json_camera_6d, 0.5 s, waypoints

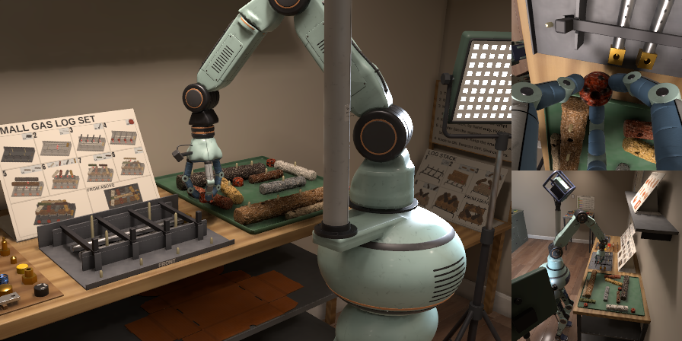R -130 60 1588, 3 98 21, -31 -19 93, 29, tips 0 -23 146, 20 11 146, -19 11 146. Base. Camera 636, 3 -95 -30
{"arm": {"position": [-0.130, 0.060, 1.588], "rotation": [-0.950, 0.096, -0.299, -0.312, -0.190, 0.931], "gripper": 0.029, "thumb": [0.000, -0.023, 0.146], "index": [0.020, 0.011, 0.146], "middle": [-0.019, 0.011, 0.146]}, "base": [0.000, 0.000, 0.000]}

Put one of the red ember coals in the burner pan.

{"arm": {"position": [-0.247, 0.073, 1.421], "rotation": [-0.806, 0.177, -0.564, -0.589, -0.153, 0.793], "gripper": 0.014, "thumb": [0.000, -0.016, 0.144], "index": [0.010, 0.005, 0.142], "middle": [-0.011, 0.005, 0.142]}, "base": [0.000, 0.000, 0.000]}
